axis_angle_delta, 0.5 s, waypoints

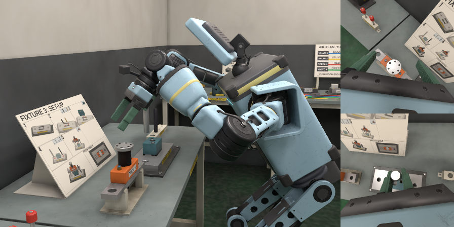R 533 42 221, 58 6 -81, 12 -99 1, 24. L 578 424 254, 59 20 -78, 33 -94 1, 110. Base. Camera 411 1386 490, 1 -98 -22, -100 -1 -1

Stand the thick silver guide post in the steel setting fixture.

right position: -0.4 11.3 -2.1; rotation: 0.03 -0.04 1.00 9.7; gripper: 1.2
left position: 0.0 0.0 0.0; rotation: -0.33 -0.09 -0.94 0.4
base: 0.0 0.0 0.0
